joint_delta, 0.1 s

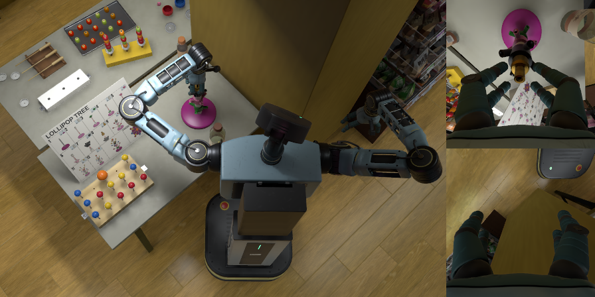R joints 34 131 -38 139 115 -68 -71, 276 -385 242, 0 0 -100, 0 100 0, 112, tips 19 -66 131, 19 66 131, -19 66 131, -19 -66 131. L joints 92 60 -83 113 -90 105 -114, 431 267 252, -2 14 -99, -97 -23 -2, 38, tips 19 27 131, 19 -27 131, -19 -25 131, -19 25 131. Torso joints 635. Base. Camera -493 187 1897, 37 -2 -93, 1 -100 3

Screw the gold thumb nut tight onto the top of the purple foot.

R499500498501498502501500 L502493494478547507867499t500500500i500500500m500499500r500501500 T501
